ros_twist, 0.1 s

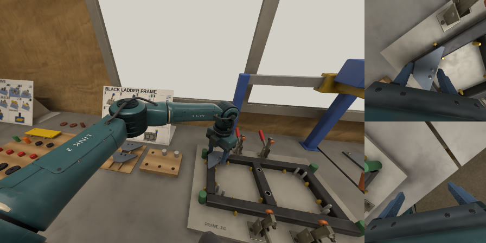R 192 -496 73, 1 0 -100, -50 -87 0, 110. L 501 -62 60, 0 0 -100, -71 -71 0, 62. Base. Camera 117 17 463, 83 16 -54, 19 -98 0

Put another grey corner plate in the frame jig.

right_twist: {linear: {x: 0.000, y: 0.000, z: 0.000}, angular: {x: 0.00, y: 0.00, z: 0.00}}
right_gripper: {position: 0.110}
left_twist: {linear: {x: -0.002, y: 0.015, z: 0.075}, angular: {x: 0.01, y: -0.01, z: 0.11}}
left_gripper: {position: 0.070}
cmd_vel: {linear: {x: 0.000, y: 0.000}, angular: {z: 0.00}}
